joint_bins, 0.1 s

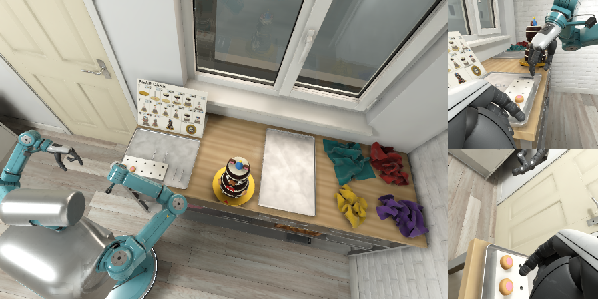R joints 87 14 -60 119 60 -94 20, 444 35 141, 17 -11 -98, 38 92 -4, 29, tips 15 17 124, 15 77 126, 6 43 74. L joints 12 57 26 117 120 -91 -3, 363 292 139, -37 -55 -75, -72 68 -14, 44, tips 15 -6 124, 15 -87 126, 6 -44 75. Torso joints 177. Base. Camera 195 -552 1263, 47 15 -87, 42 -91 7

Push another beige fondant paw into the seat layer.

126 119 119 116 117 138 120 76 128 128 128 128 128 128 128 128 128 128 128 128 128 128 128 128 117 128 128 128 128 128 128 128 128 128 128 128 128 128
